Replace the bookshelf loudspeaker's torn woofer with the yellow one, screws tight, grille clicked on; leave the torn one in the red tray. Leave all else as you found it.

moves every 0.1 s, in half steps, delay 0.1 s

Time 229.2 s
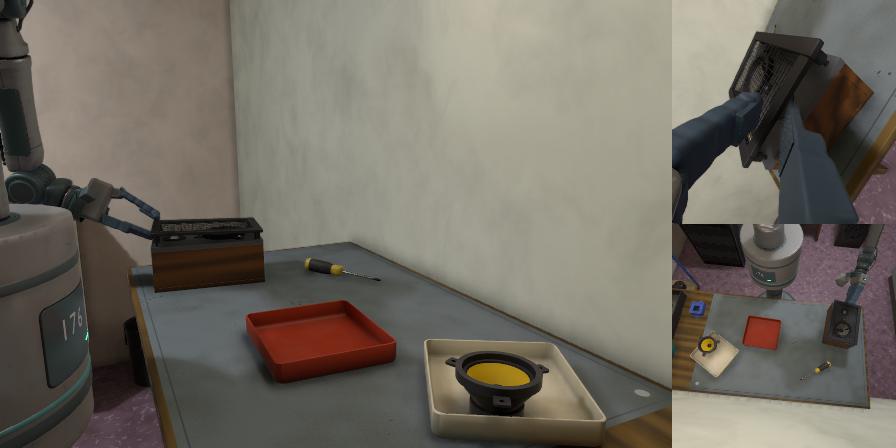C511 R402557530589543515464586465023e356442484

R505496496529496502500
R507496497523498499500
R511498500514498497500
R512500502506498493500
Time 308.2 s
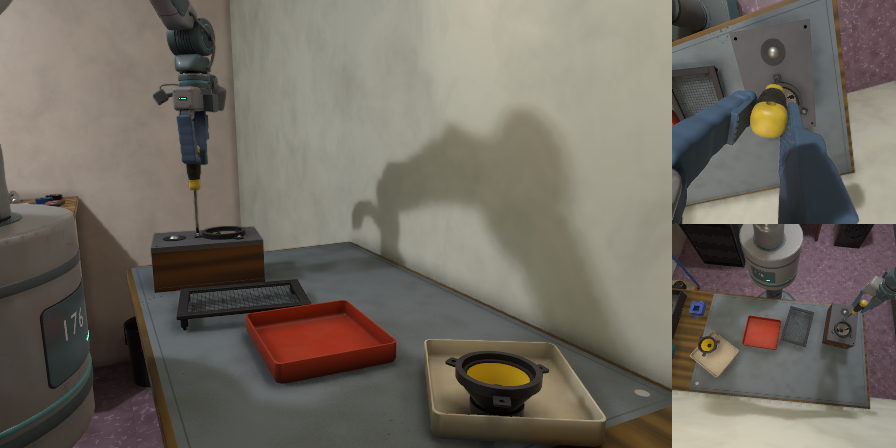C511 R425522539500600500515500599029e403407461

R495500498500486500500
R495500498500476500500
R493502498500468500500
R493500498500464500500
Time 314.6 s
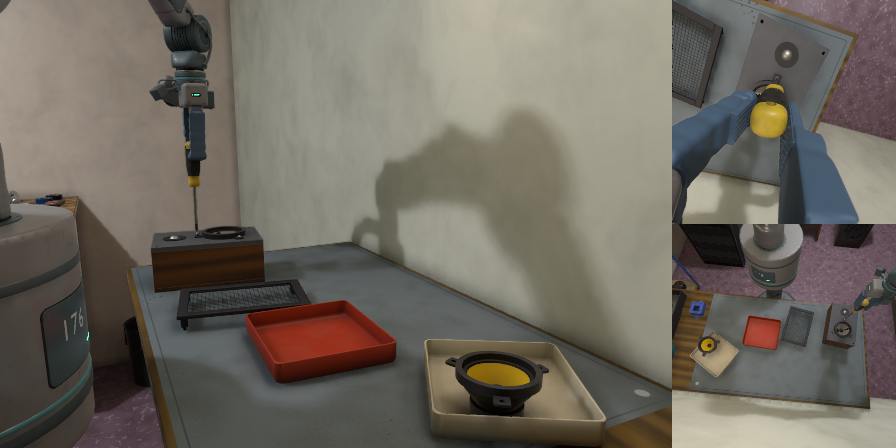C511 R424520540499600500470500595029e402407461

R512498491500610500500
R511498489500600500500
R507500491499562498500
R500502494
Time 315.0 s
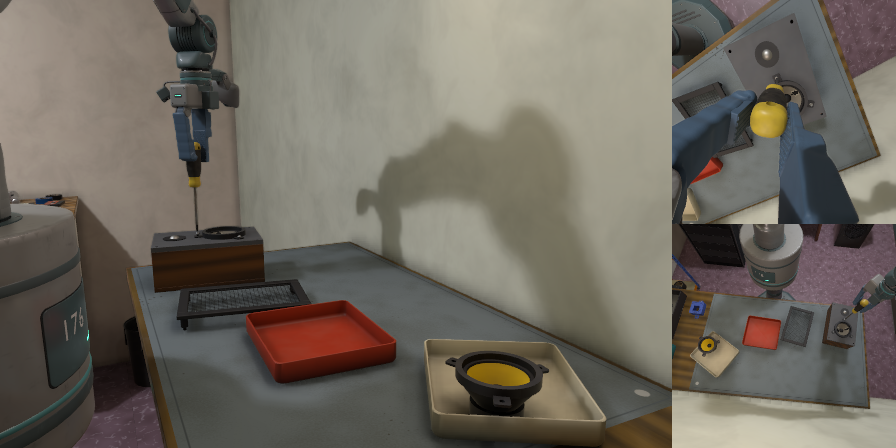C511 R426521538500600501544500590029e404406460

R497506497499502498500
R497506499
R499502498500502500500
hold
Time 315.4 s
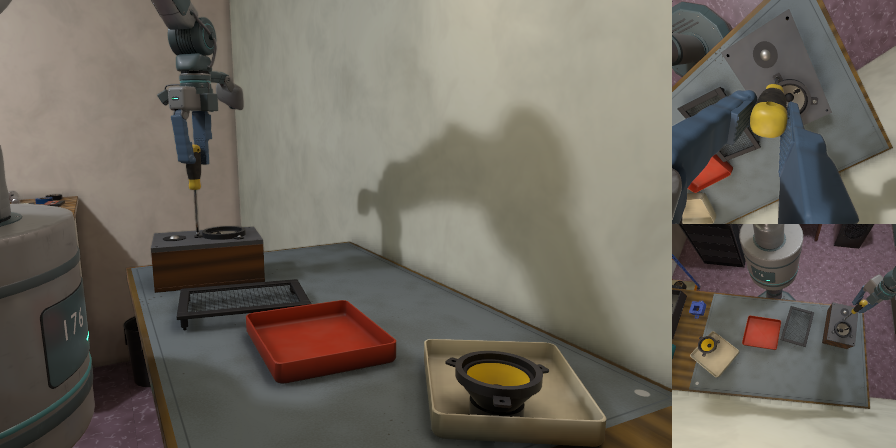C511 R426522538500600500547500588029e404407461

hold
R497502499500484500500
R496502500500468500500
R494502500500462500500
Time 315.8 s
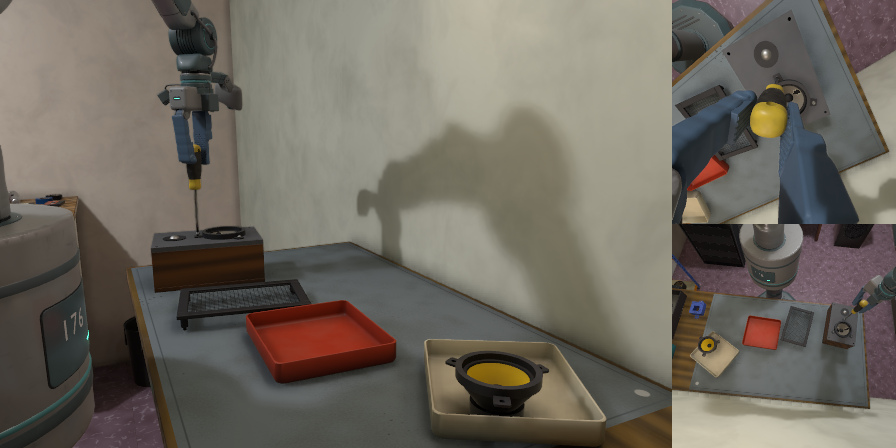C511 R426522538500600500541500591029e404407461

R494502500500462500500
R493502498500462500500
R493502498502462499500
R493502498502462499500
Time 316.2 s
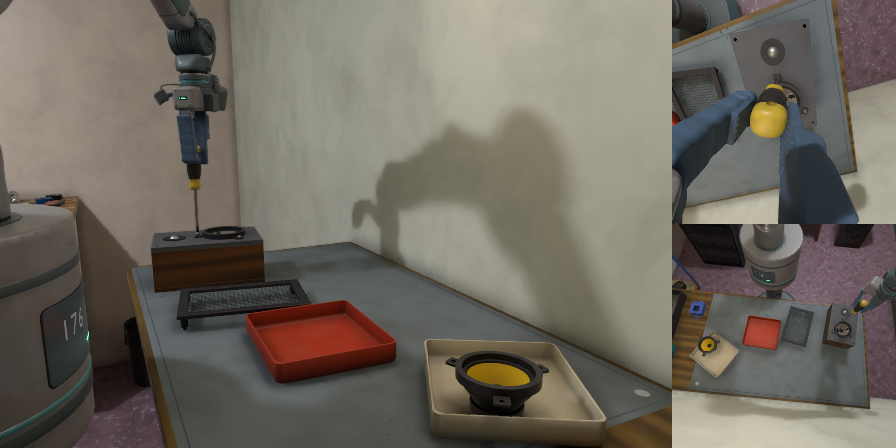C511 R425522539500600500514500599029e403407462

R493502498500464500500
R493502498500464500500
R493502498500462500500
R492502497500462500500
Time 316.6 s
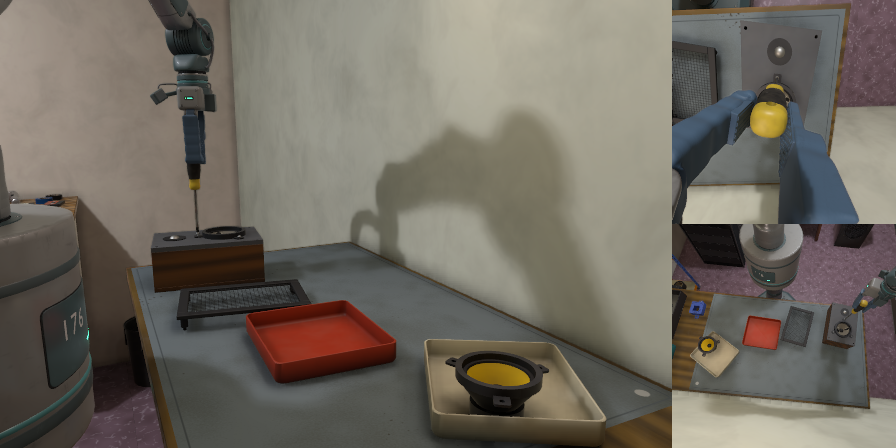C511 R424522539500600500487500599029e403407462

R492502497500462500500
R492502497500462500500
R492502497500464500500
R494502496500478500500
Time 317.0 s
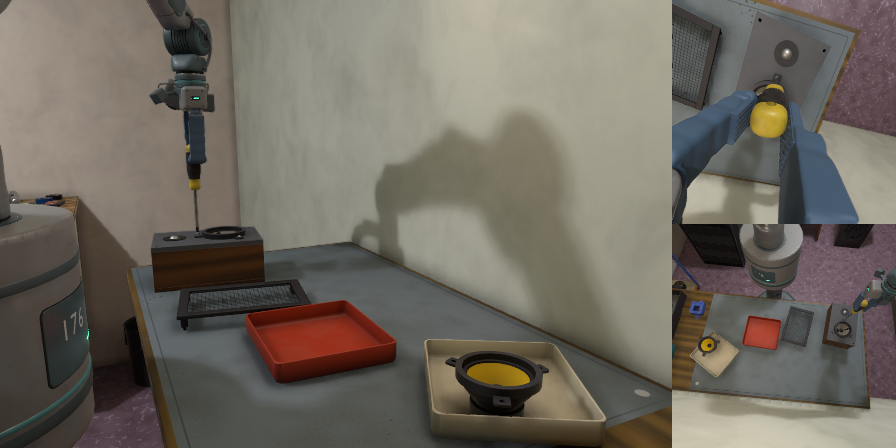C511 R423522540500600500463500593029e402407462

hold
hold
R491502495500452500500
R484502491500406500500
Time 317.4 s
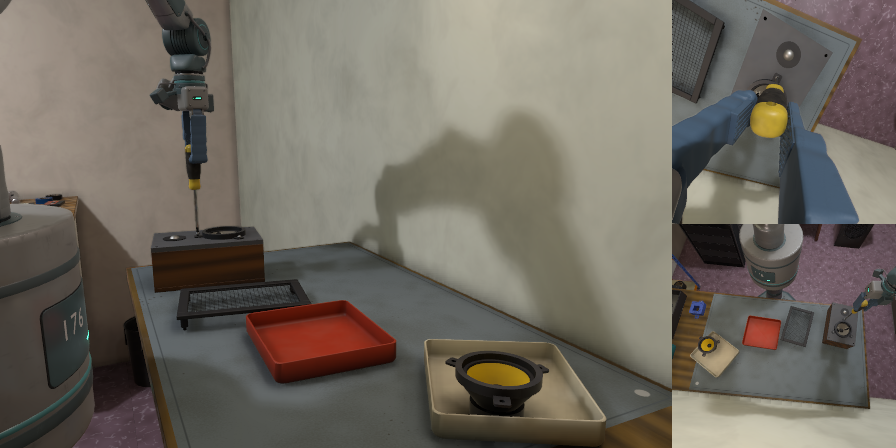C511 R423522540500600500450500587029e402407462

R482502488502390499500
R485502484500390500500
R488502481498390501500
R492502480498390501500
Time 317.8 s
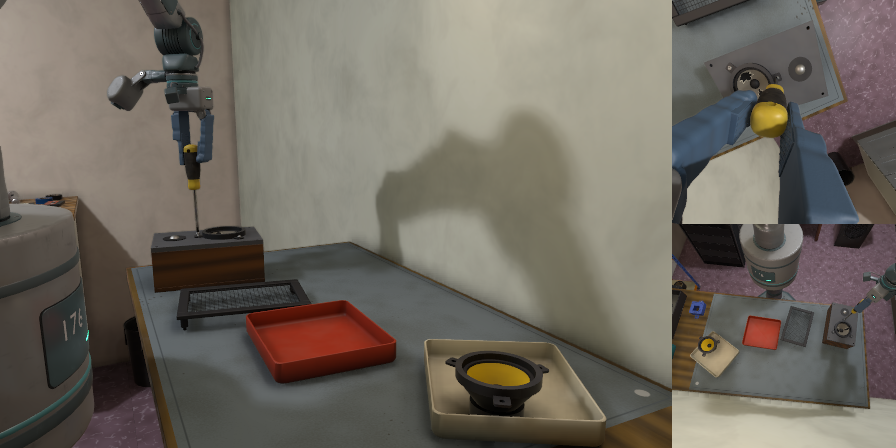C511 R420522537500600501403500523029e401406460

R494502481498388501500
R498502479500388500500
R503500480500390500500
R505500481499390498500
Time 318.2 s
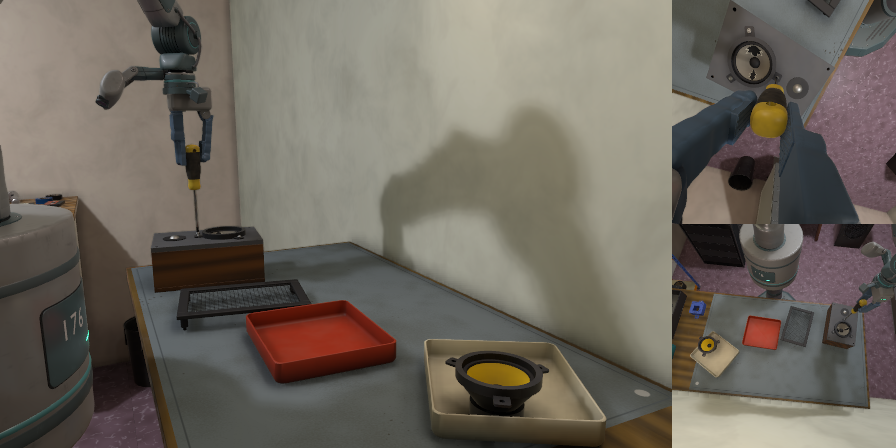C511 R419522534500600501418500443029e400404458

R509500484499390498500
R512500487499388498500
R513500489499388498500
R514500492499390498500
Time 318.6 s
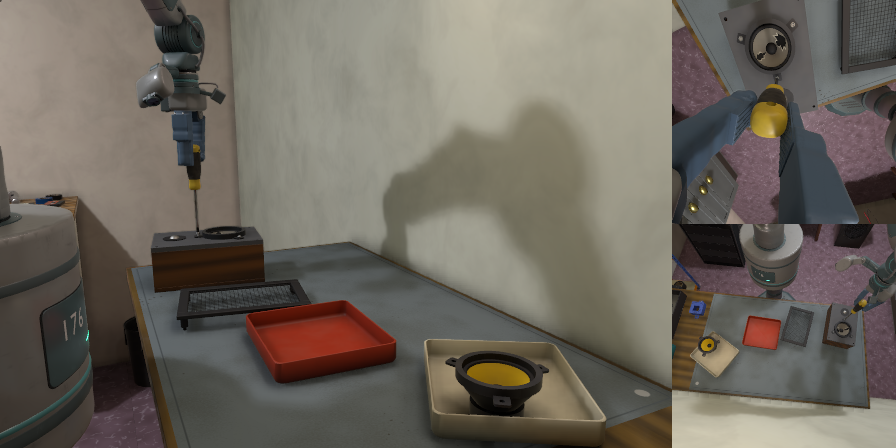C511 R421522531499600500487500401029e401403456

R516500496501390497500
R514500499502390499500
R514500503502390499500
R513500506501396497500
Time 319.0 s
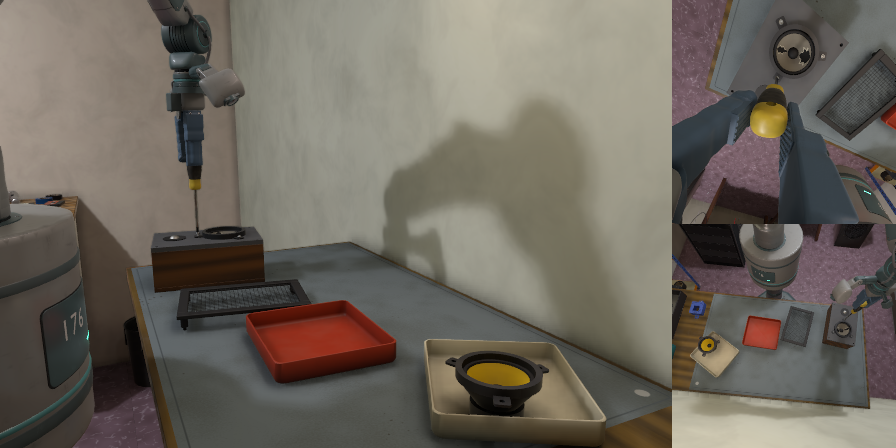C511 R425522531499600500564501424029e403403457

R506500504501434497500
hold
R499500496502496499500
hold
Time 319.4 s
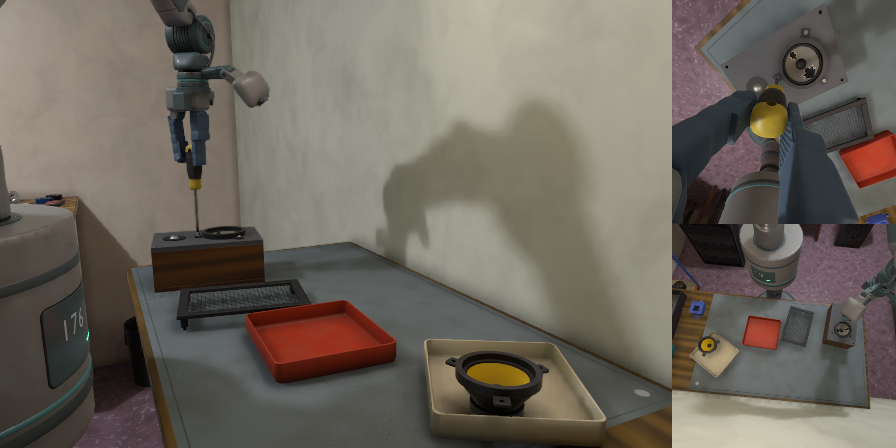C511 R426522532500600499589500454029e404404457

hold
R499490496
R497482497502502499500
R496484495502518499500
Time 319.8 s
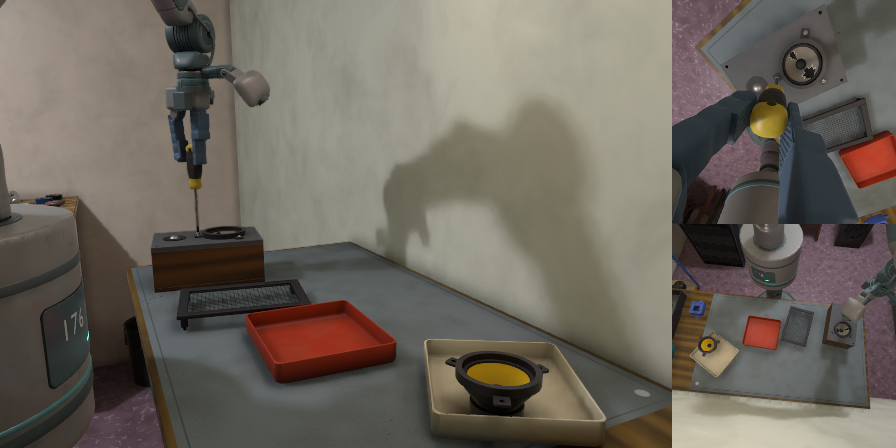C511 R426522532500600500589500454029e404404457

R493492492500538500500
R488496492498568501500
R484496493498594501500
R483498494498606501500
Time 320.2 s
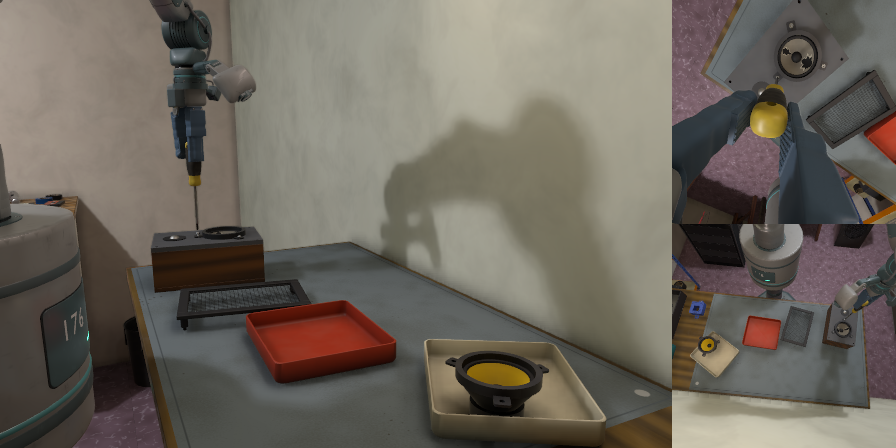C511 R425520531500600500564500423029e403403456

R481498497498608501500
R483498500498608501500
R484498504498608501500
R485498506500608500500
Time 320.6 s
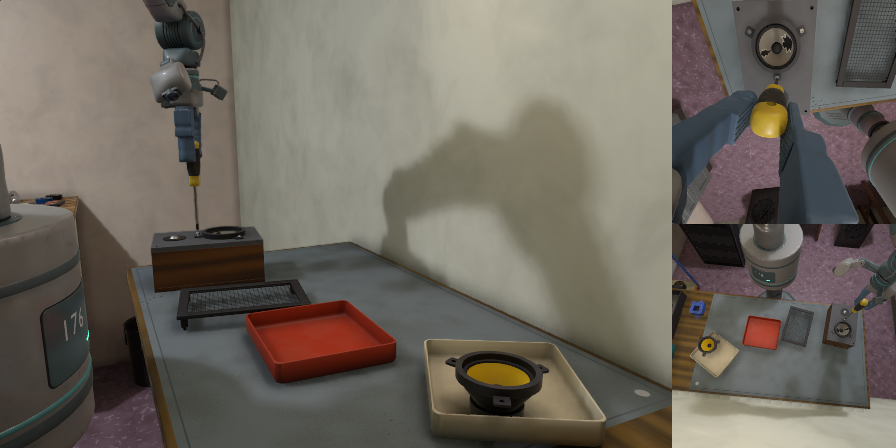C511 R421520531500600500487500401029e401402455

R487496510500608500500
R489496511500610500500
R493498514500610500500
R497498514501608502500
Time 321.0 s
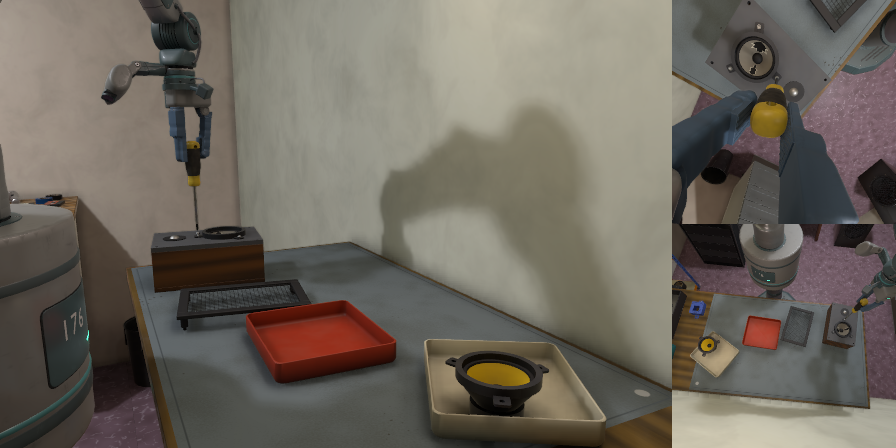C511 R419520534500600499418500443029e400403457

R499496513501608502500
R503496512500608500500
R506498510499608498500
R509498512502608499500
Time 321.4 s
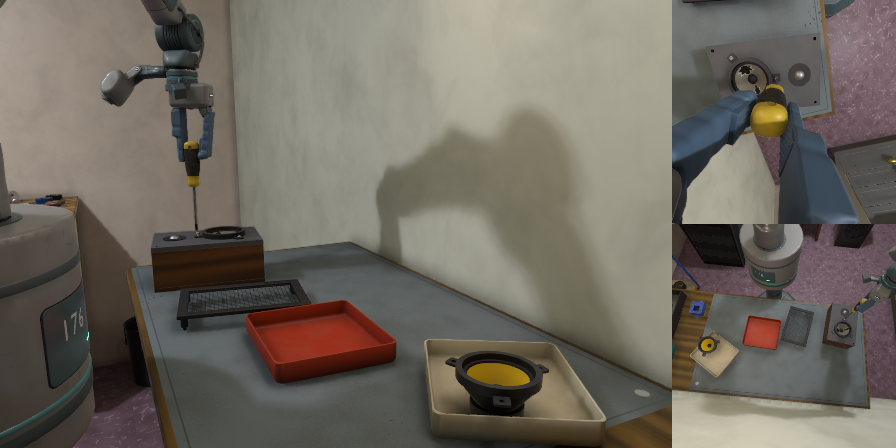C511 R420520537499600499402499522029e401405459

R512498508502610499500
R514496503500610500500
R513496501500608500500
R514498499499608498500
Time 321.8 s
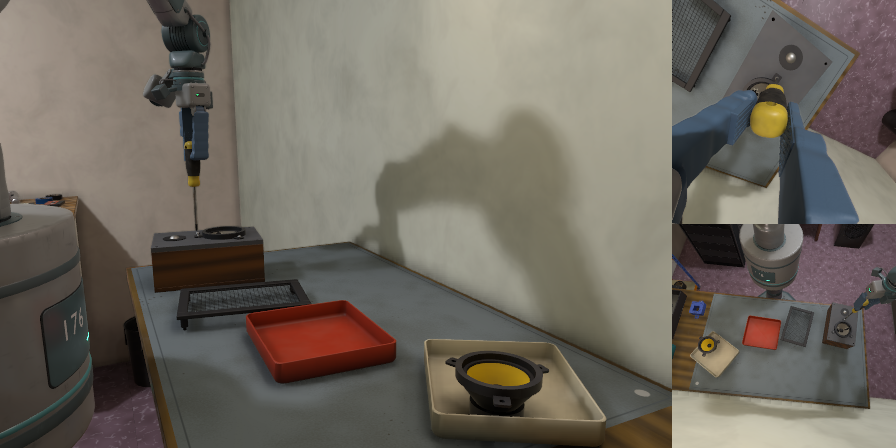C511 R423520539499600500451499587029e402406461

R515498494499608498500
R513498490499608498500
R511498489499602498500
R505500491499562498500
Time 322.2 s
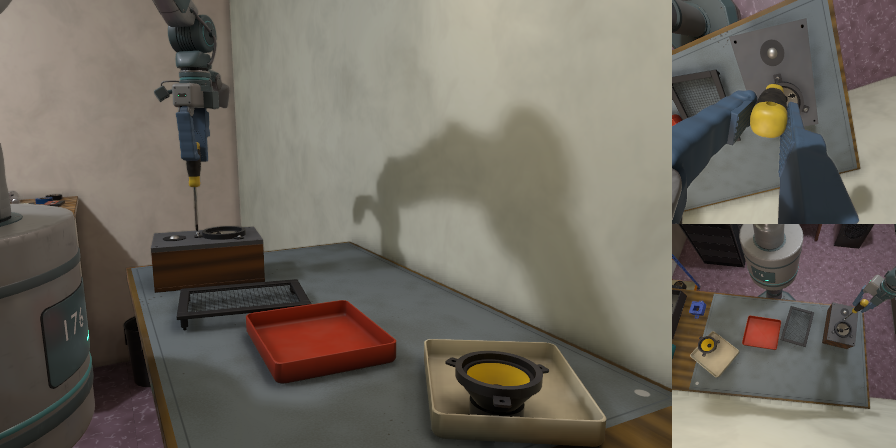C511 R426521538499600500530500595029e403407461

R500502496499520498500
R499504498
R497506499500502500500
hold
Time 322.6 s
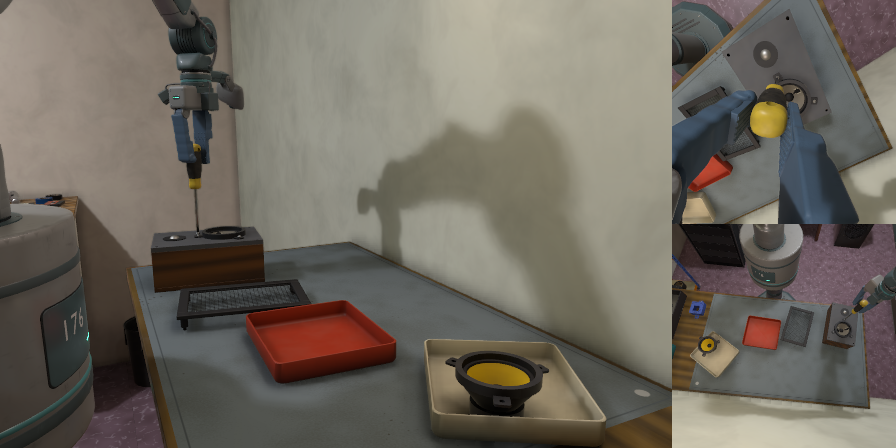C511 R427522538500600500547500588029e404407461

R499500496
hold
hold
R497500497500484500500
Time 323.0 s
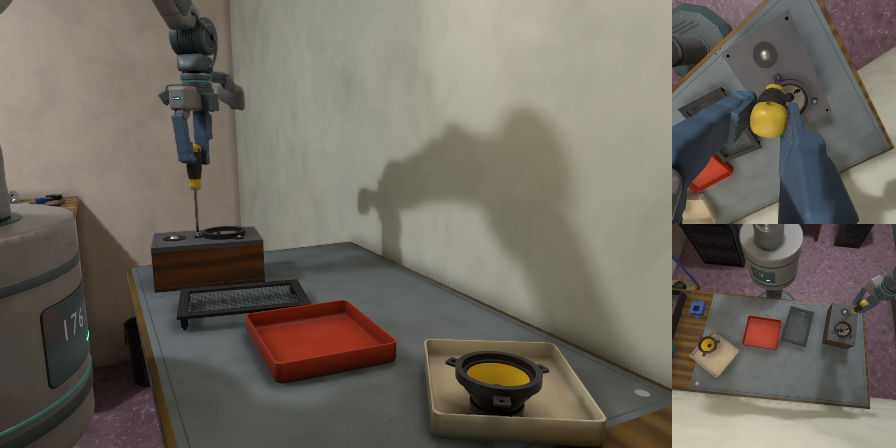C511 R427522538500600500548500588029e404407461

R495500498502468499500
R494500500502462499500
R494500500500462500500
R494500500500464500500
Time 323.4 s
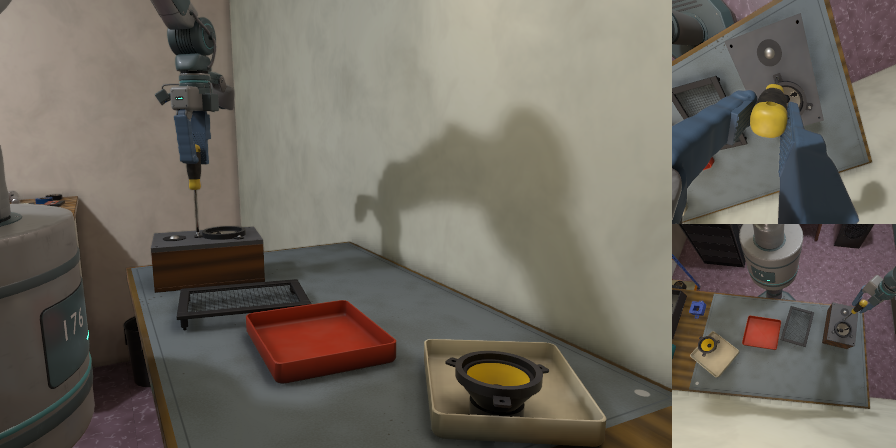C511 R426522539500600500527500596029e404407461

R494500500500464500500
R493500498500462500500
R493500498500462500500
R493500498500462500500
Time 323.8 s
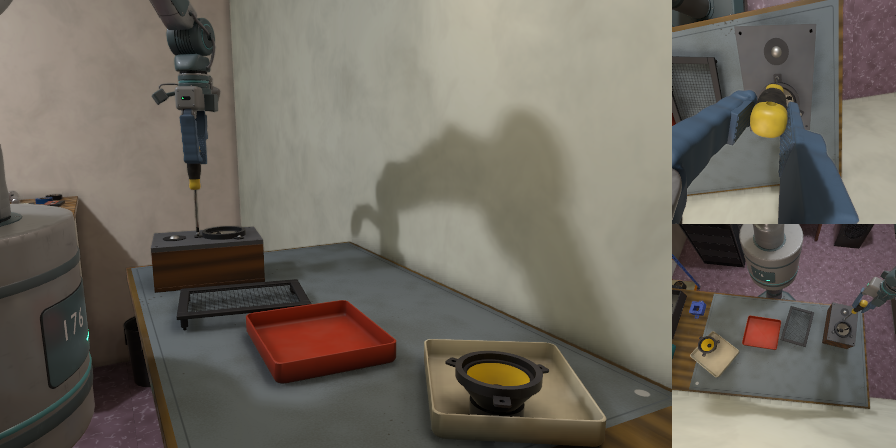C511 R425522539500600500500500600029e403407462

R493500498500462500500
R490500497502462499500
R490500497502464499500
R492500497500464500500
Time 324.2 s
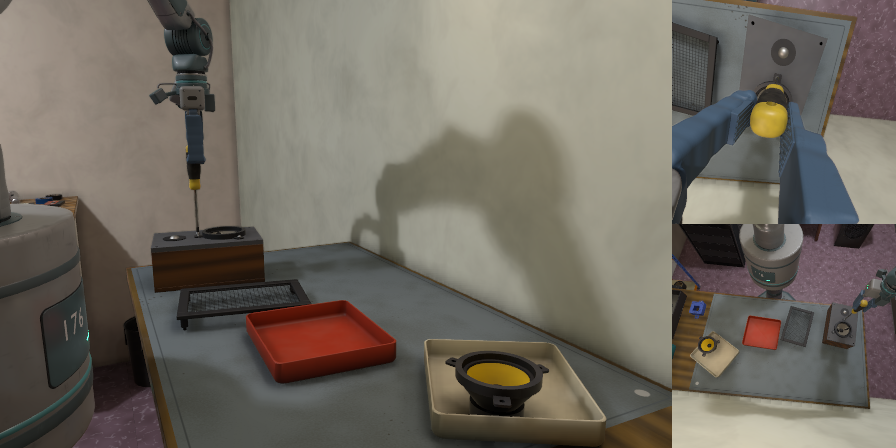C511 R424522539500600500472500596029e403407462

R493500498500464500500
R495500498500478500500
R497500497500492500500
hold
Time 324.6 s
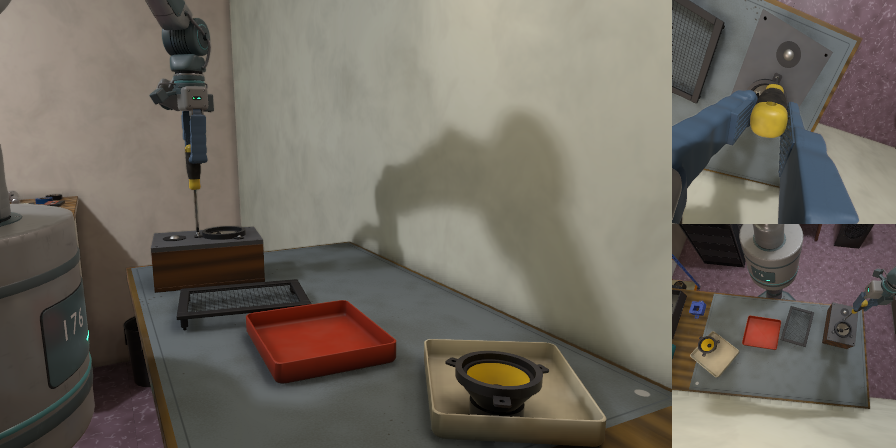C511 R423522540500600500455500589029e402407462

hold
R499490496
R499482496
R497482497
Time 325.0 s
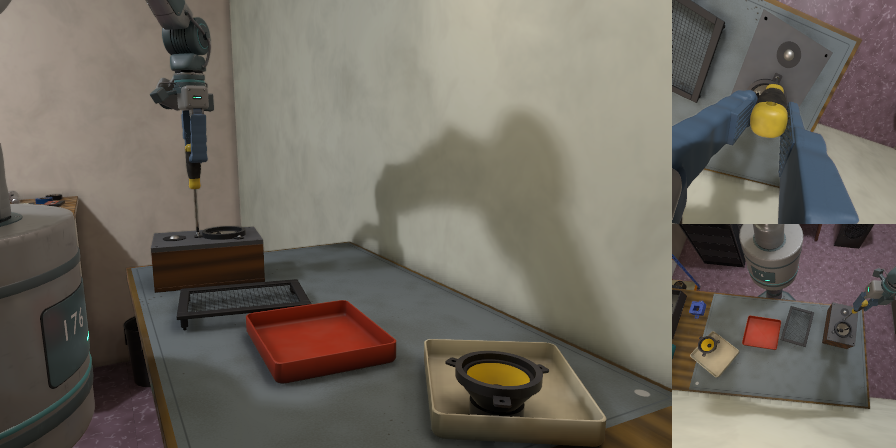C511 R423521540500600500454500589029e402407461

hold
hold
hold
R499486498
R501474497500508500500
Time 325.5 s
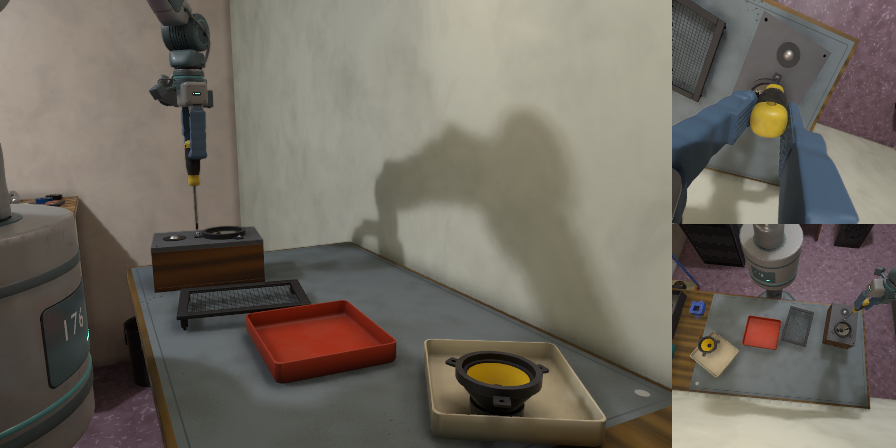C511 R423520539500600500454500589029e402406461

R510478494500540500500
R522488489500572500500
R533494485500586500500
R541494479500590500500
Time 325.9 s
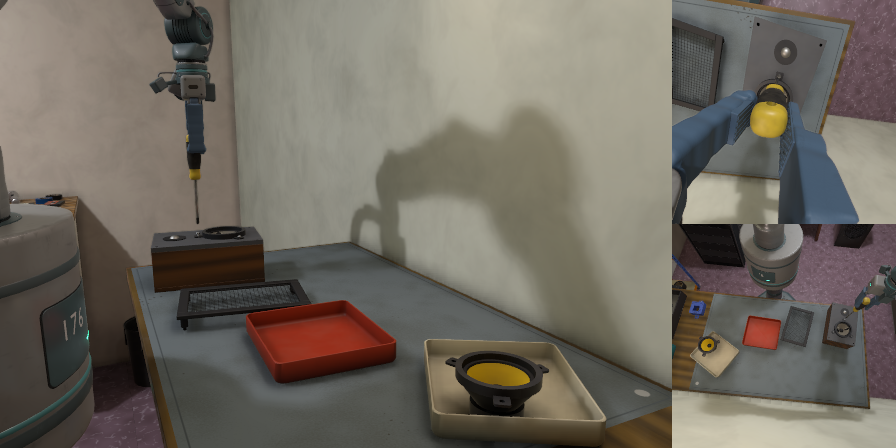C511 R425517539500600500482500598029e403405459

R547496473499590498500
R550498469499590498500
R549500467499590498500
R547502466499590498500
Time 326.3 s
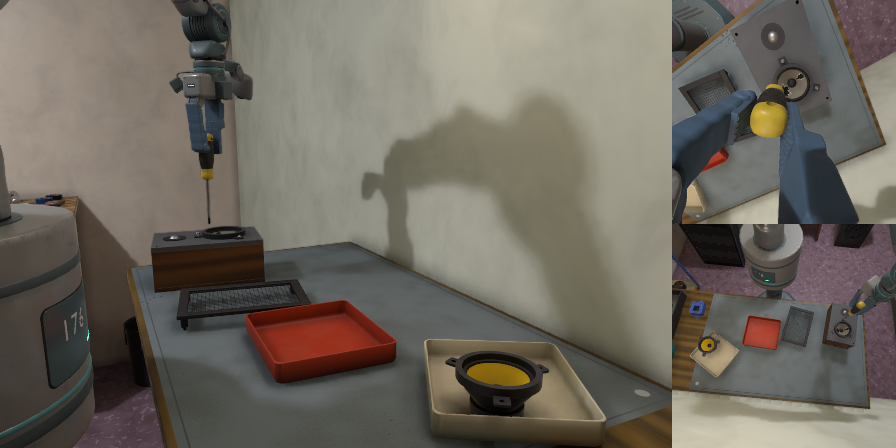C511 R436516534499600500548500588029e407404456

R541504467499588498500
R532504468499588498500
R522502474499590498500
R511502478498584501500
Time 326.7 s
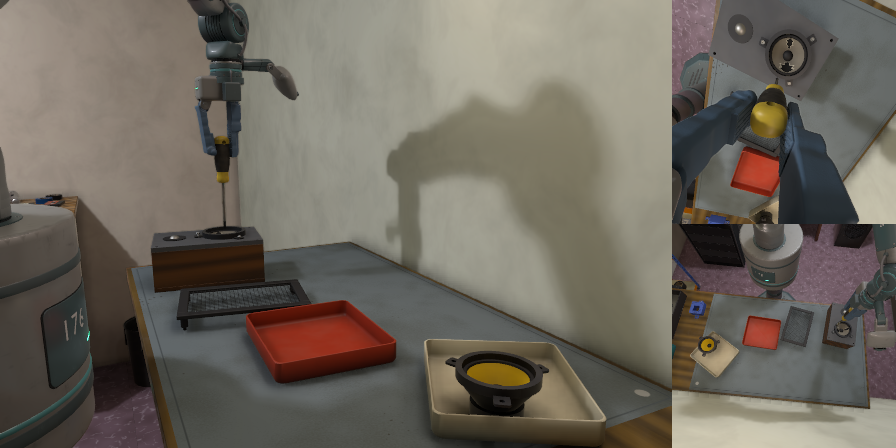C511 R445518527500600501593500537029e411403453

R503500486498552501500
R500498494
R499498498499502498500
hold
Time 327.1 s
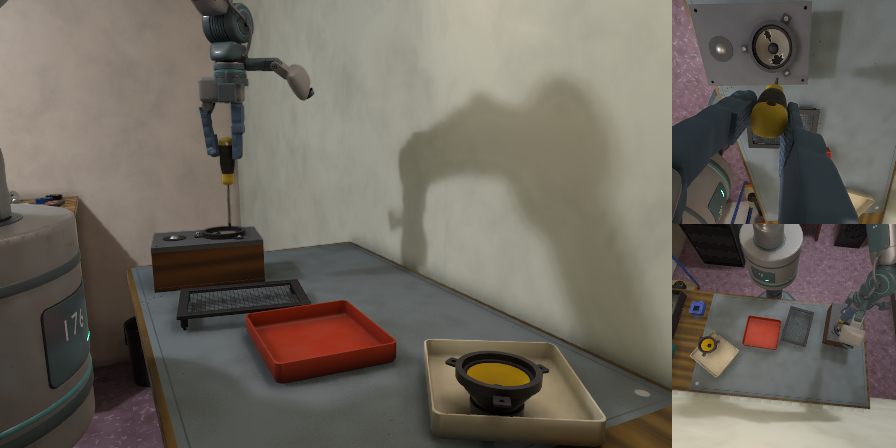C511 R447518524500600500600500497029e412403452

hold
R502498499
R506502504
R510506509
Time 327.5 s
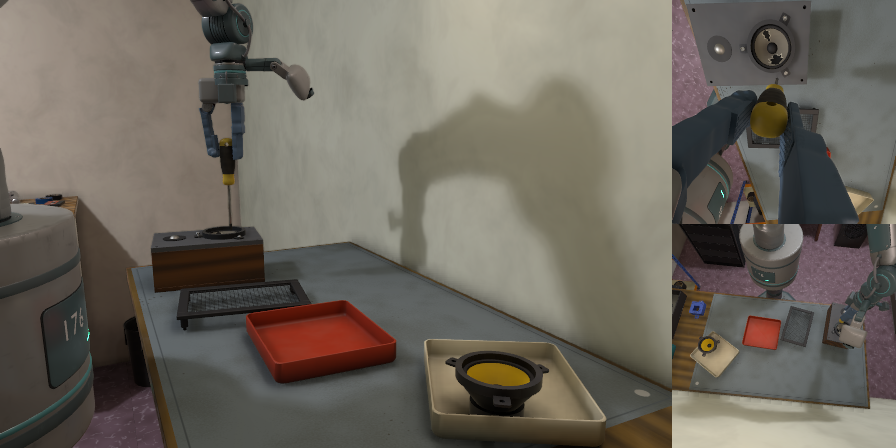C511 R447519525500600500600500497029e412403453

R513506510
R511506506
R509504505
hold
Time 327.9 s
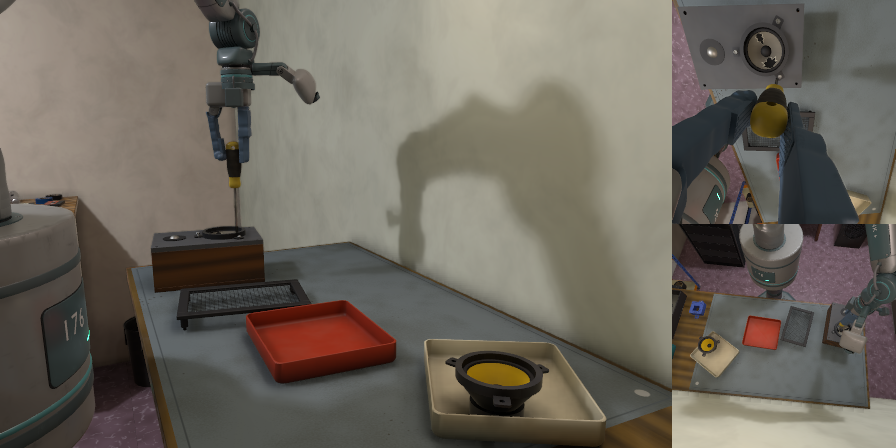C511 R450521527500600500600500497029e414405455

hold
hold
R499496498
hold
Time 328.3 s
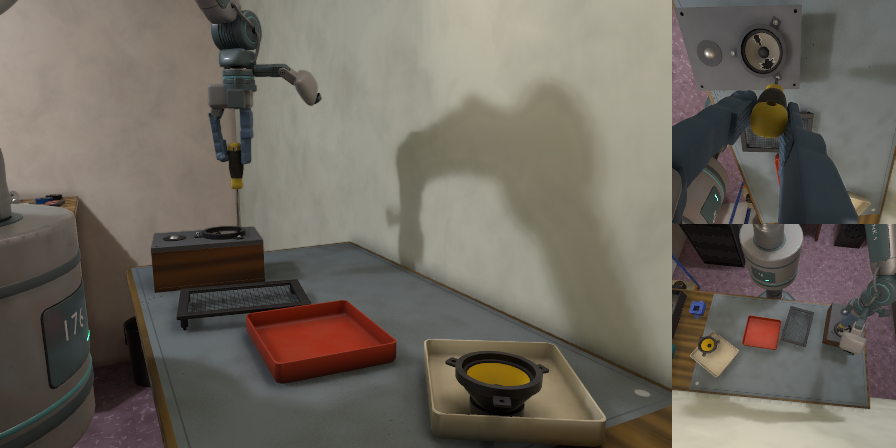C511 R451521527500600500600500497029e415406456

R499500498
R499502498
R497504499
R497502499
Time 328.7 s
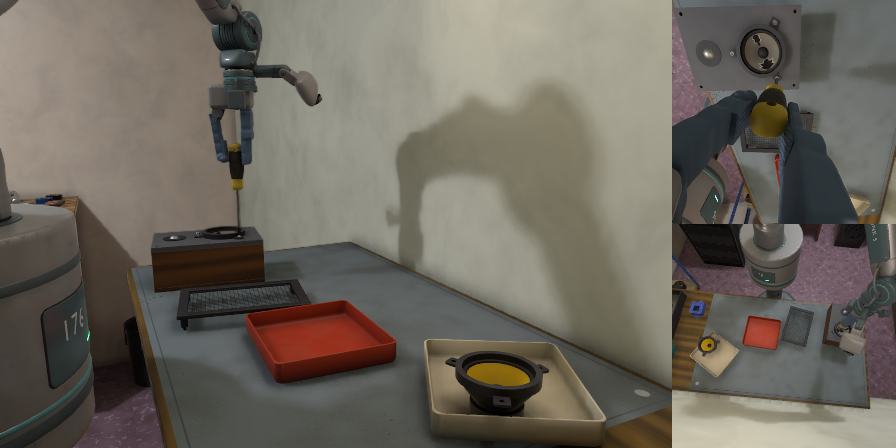C511 R451522528500600500600500497029e415406456

R499504496
R499504496
R499504498
hold
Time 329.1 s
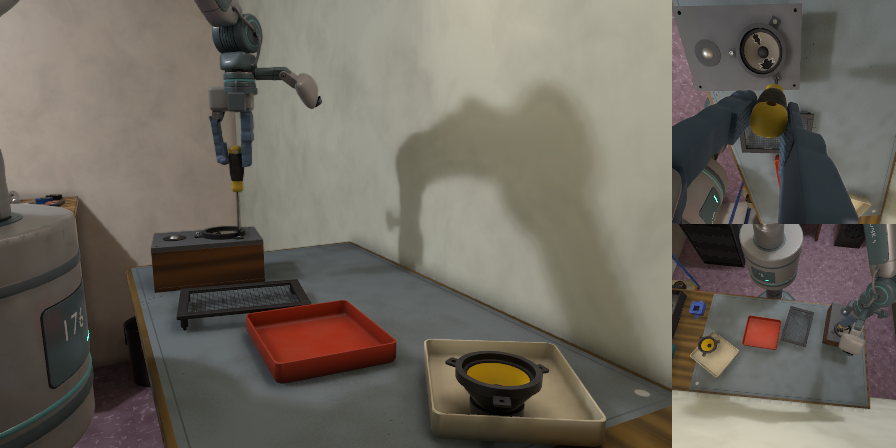C511 R451523528500600500600500497029e415407456

hold
R498504505502452499500
R499502513503404501500
R496500517503386501500
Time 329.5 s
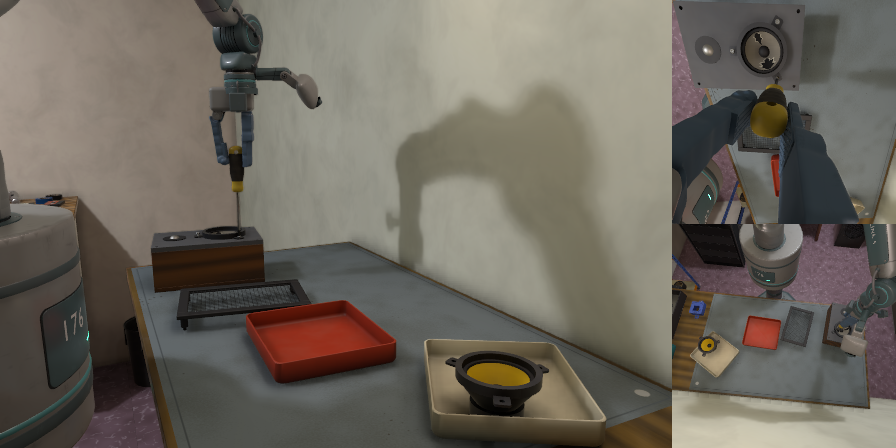C511 R451523528500600500600500502029e415407457

R491500514503386501500
R487500511504386500500
R485500510503384501500
R483500507503384501500
